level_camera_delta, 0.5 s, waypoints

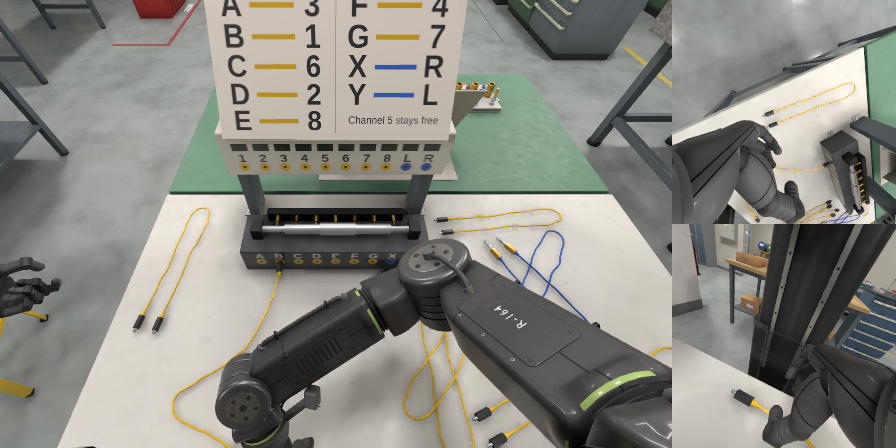R -36 616 -18, 40 91 1, 0 1 -100, 24, tips 14 14 91, 14 64 92, 6 37 62, -8 34 55, -18 33 50. L -439 439 235, 92 16 36, 18 -98 -1, 23, tips 13 -15 90, 14 -64 91, 5 -36 63, -8 -34 56, -18 -33 50. Base. Head 0 53. Camera 675, 0 80 61, 100 0 0

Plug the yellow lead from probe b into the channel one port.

R500523498498502499501t500499500i500500500m500500500r500500500l500500499 L500500500500500500499t501500500i500500500m500500500r500500499l500500500
